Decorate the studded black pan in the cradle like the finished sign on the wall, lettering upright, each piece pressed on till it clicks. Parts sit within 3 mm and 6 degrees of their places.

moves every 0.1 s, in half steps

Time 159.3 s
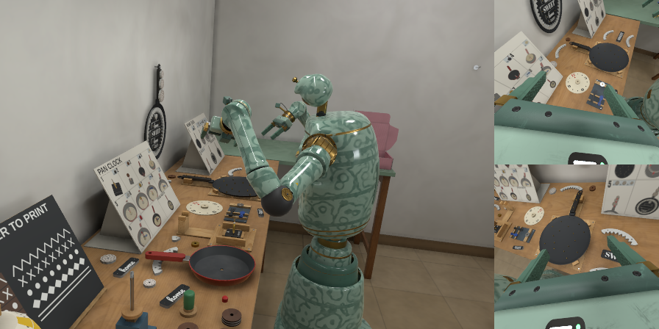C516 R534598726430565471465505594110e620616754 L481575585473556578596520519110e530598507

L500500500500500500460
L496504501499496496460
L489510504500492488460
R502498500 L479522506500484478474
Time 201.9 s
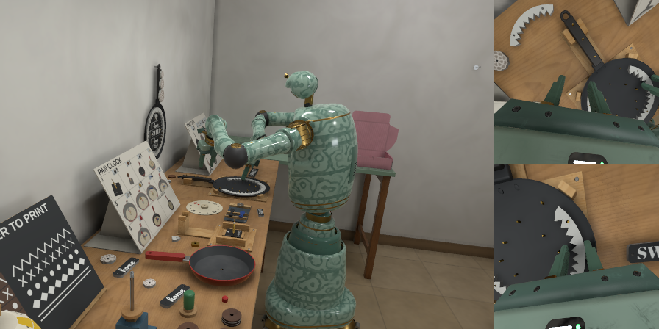C516 R509653716470595502507500600029e531585786 L463628676481594528583500555043e498591594

R502494499
R502496499
hold
hold
hold
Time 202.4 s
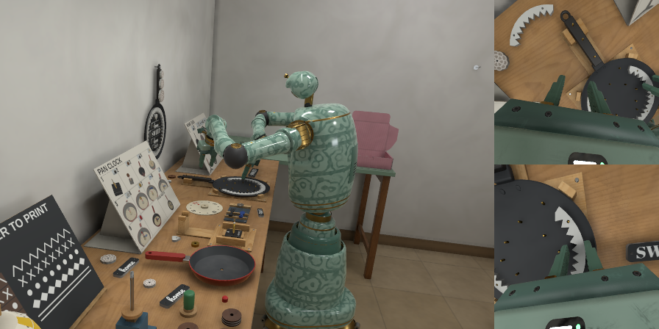C516 R510652716470595502507500600029e531585786 L463628676481594528583500555043e498591594

R495498498500500500471
R489498493
hold
R499502498
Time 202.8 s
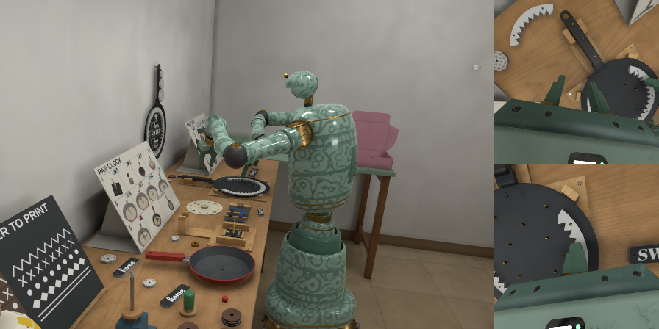C516 R508652715470595502507500600000e531585785 L463628676481594528583500555043e498591594

R502508499
R502510499
R500506500
hold
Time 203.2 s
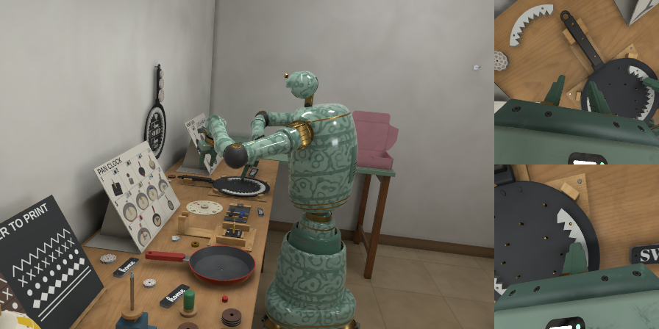C516 R508653715470595502507500600000e531586785 L463628676481594528583500555043e498591594

hold
R500508500
R498512501
R498518501
R496522501
R496522501
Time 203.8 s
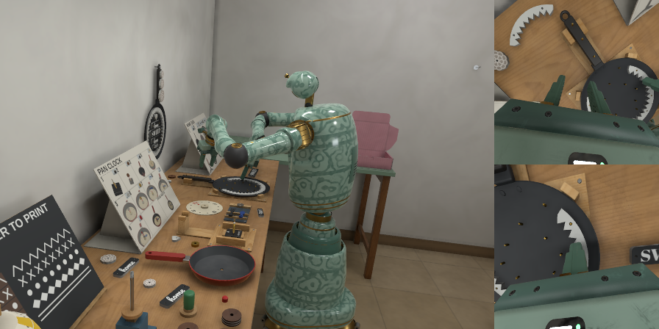C516 R508654715470595502507500600000e531586785 L463627676481594528583500555043e498591594

hold
R498512501
R500504500
R500502500
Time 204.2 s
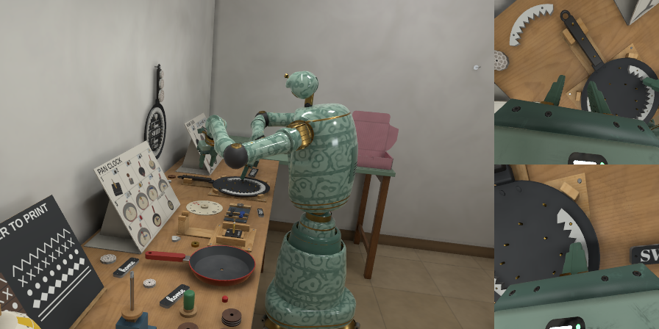C516 R508654715470596503507499600000e531586785 L463628676481594528583500555043e498591594

hold
hold
hold
R500488500498500501540 L487502498
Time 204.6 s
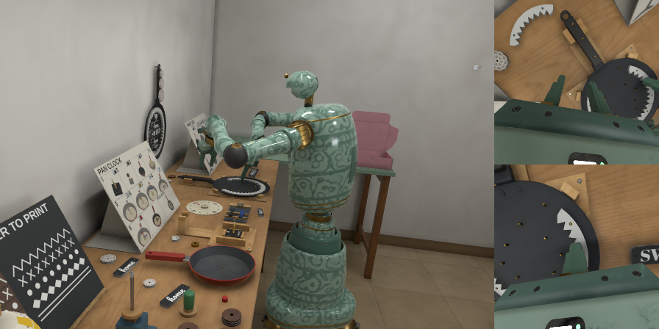C516 R508654715470595503507499600000e531586785 L463627676481594529583500555043e498591594

R500466500498500501540 L470508494500502500500
R501434502500504500540 L445514490501504502500
R501410504500506500517 L426518488503506501500
R503398508501508502500 L414520486503506501500
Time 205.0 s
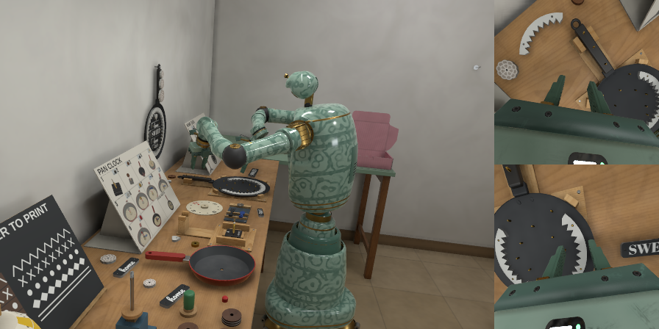C516 R508643716470595503509500600044e531578786 L454630675481594529584500554043e497592596

R503394514501510502500 L408522486503506501500
R504394522500510500500 L407522484503506501500
R506398534500510500500 L407524484501506504500
R507410555500510500500 L407528484501506504500
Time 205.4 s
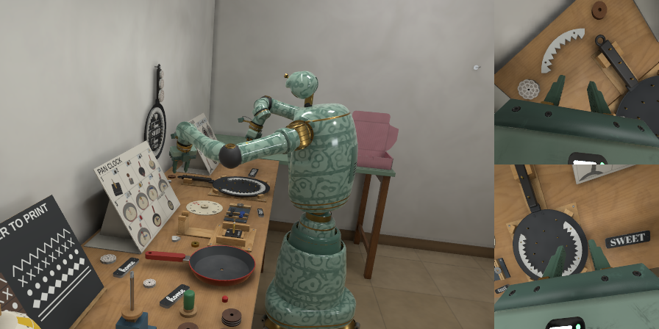C516 R509618721469595505517500599044e534563790 L431636671483593532587499549043e492594603

R507428574500510500500 L412534486501506504500
R509458592500510500500 L428542489501506504500
R512484606500510500500 L449548493501504502500
R512496610503510501500 L473540497501502502500
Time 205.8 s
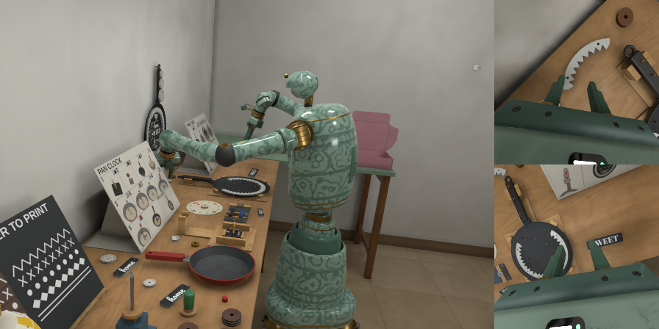C516 R510608740469595507524501597044e547558806 L415645668484593534589499545043e488596614

R512500612503510501500 L489526500501502502500
R512500610503510501500 L497514499
R512500610500510500500
R512502612500510500500
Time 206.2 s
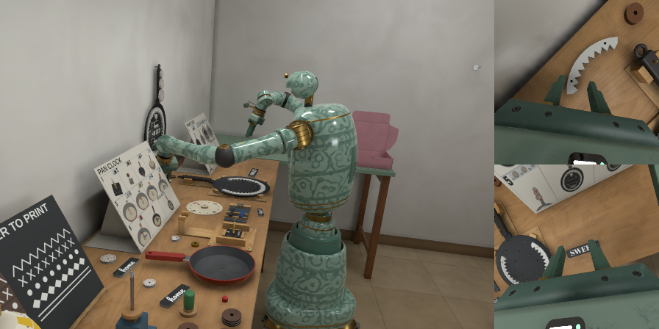C516 R513607764469595509531501595044e566561822 L414649668483592534590500544043e487598616

R514502612503510501500
R512500612503510501500
R512498610503510501500
R512498610503510501500
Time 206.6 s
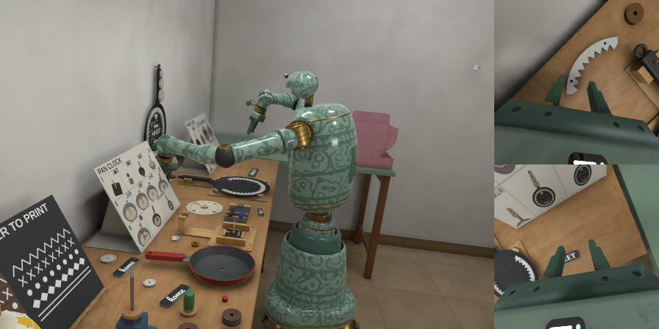C516 R515607788469594512537501593044e586565830 L414649668483592534590500544043e488598616

R513500608502510499500
R511500598502508499500
R510500583503508501500
R508500559
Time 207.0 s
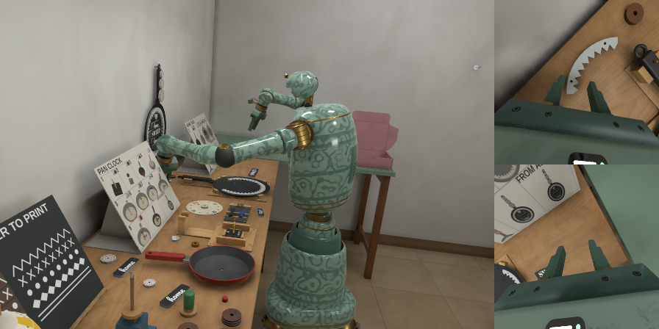C516 R517607810469594514543500590044e599569832 L414649668483592534590500544043e488598616

R504500535500504500500
R502500516500502500500
hold
hold
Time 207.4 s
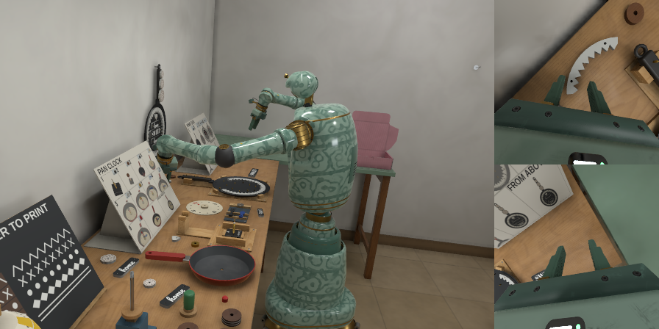C516 R518608815470594515545500590044e601569832 L414649668483592534590500544043e488598616

hold
hold
L497508499
L496518499
L496526499
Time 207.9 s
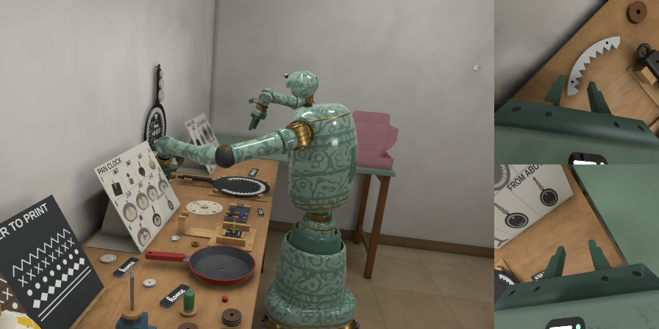C516 R518608815470594515545500590044e601569832 L413650668483592534590500544043e487598617

L497530499
L500524500
L500514500
L500504500501498502500
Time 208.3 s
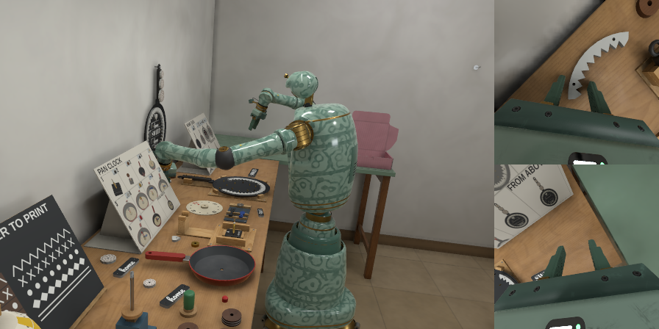C516 R518608815470594515545500590044e601569832 L413656668483592534590500544043e488601618

hold
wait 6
L502498499
hold
hold
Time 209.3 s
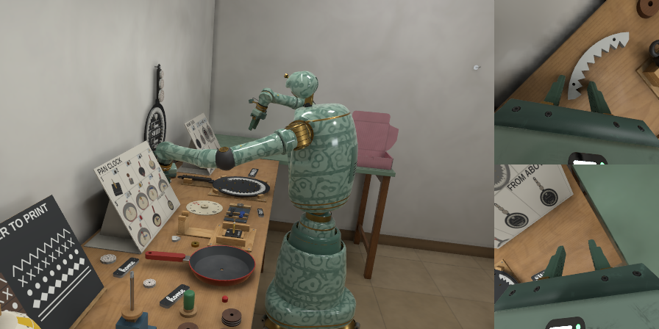C516 R518608815470594515545500590044e601569832 L413656668482592534589500545043e488601618

hold
L500498500500500500477
hold
hold
hold
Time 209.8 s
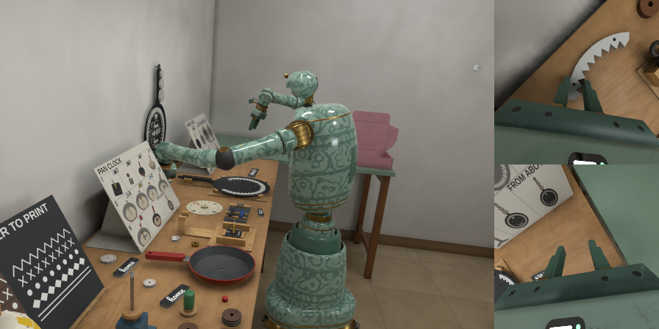C516 R518608815470594515545500590044e601569832 L413656668482592534589500545025e488601618

L502492499
L504478499
L513454500
R502498499 L529430505500502500500
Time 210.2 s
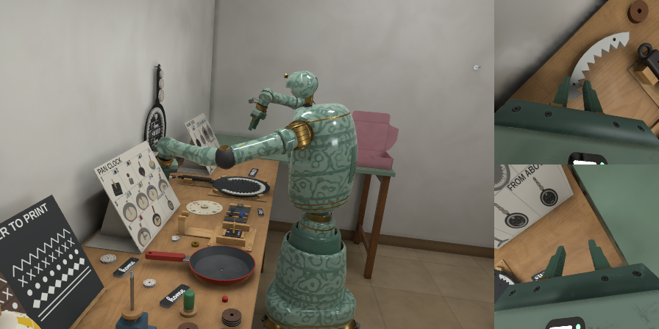C516 R518608815470594515545500590044e601569832 L414651668482592534589501545025e488599616

L553428507
L577446513499504498500
L595470517
L604490518
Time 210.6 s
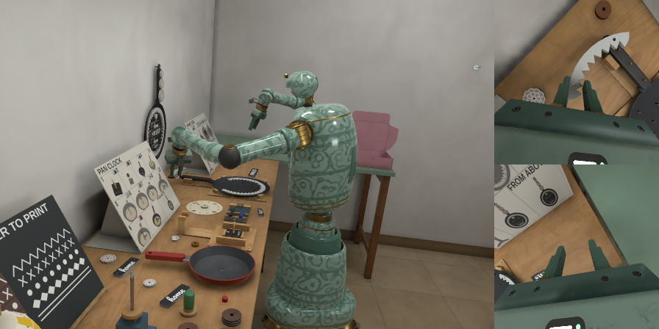C516 R518608815470594515544500590044e601569832 L432639671483592534590501543025e492595604

L610498516502504499500
L610500516
L610500518
L609500519499502498500
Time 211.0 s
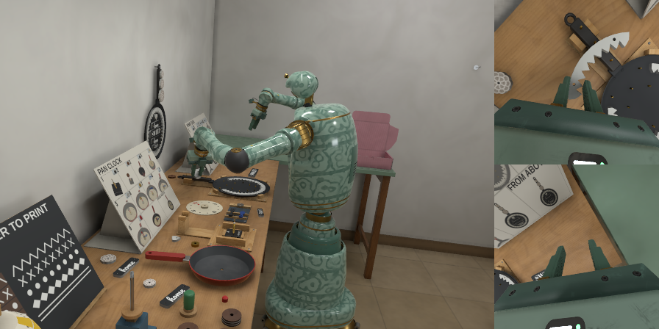C516 R518608815470594515545500590044e601569832 L455639675483592535591501542025e499595594

L607502521499504498500
L606506524
L596520525
L574538523501502497500
